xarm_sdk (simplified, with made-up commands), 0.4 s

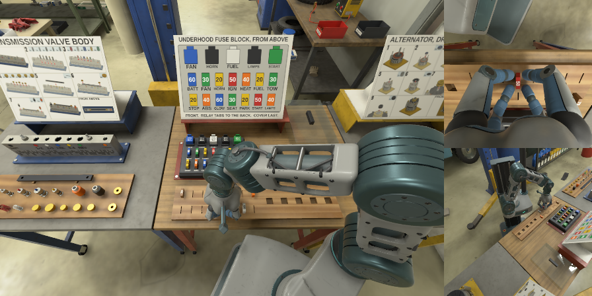R 188 296 43, 0 0 -100, 26 96 0, 28, tips 0 -24 158, 24 0 157, 0 24 157, -24 0 157. Base. Head 29 54. Camera 4 198 675, 51 28 -81, 48 -88 0
arm.set_servo_cartesian([188.0, 296.4, 43.1, -179.9, 0.3, 164.7])
arm.set_gripper_position(150)
arm.move_thumb(0.0, -23.5, 157.6)
arm.move_index(24.2, 0.0, 157.3)
arm.move_middle(0.0, 23.8, 157.3)
arm.move_ring(-23.8, 0.0, 157.4)
base.move(0.0, 0.0, 0.0)
head.move(29.0, 54.5)

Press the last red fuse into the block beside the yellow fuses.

arm.set_servo_cartesian([188.0, 296.5, 43.5, -179.9, 0.3, 164.7])
arm.set_gripper_position(14)
arm.move_thumb(0.0, -15.9, 157.6)
arm.move_index(16.0, 0.0, 157.3)
arm.move_middle(0.0, 15.6, 157.4)
arm.move_ring(-15.5, 0.0, 157.5)
